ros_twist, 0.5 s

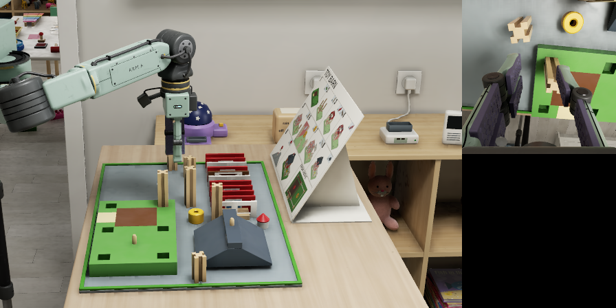R 649 -45 161, 0 0 -100, 30 -95 0, 38. Base. Camera 971 -1671 815, -11 92 -37, 99 13 2

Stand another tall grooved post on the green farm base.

twist: {linear: {x: 0.044, y: 0.058, z: -0.050}, angular: {x: 0.02, y: 0.00, z: 0.17}}
gripper: {position: 0.038}
cmd_vel: {linear: {x: 0.000, y: 0.000}, angular: {z: 0.000}}
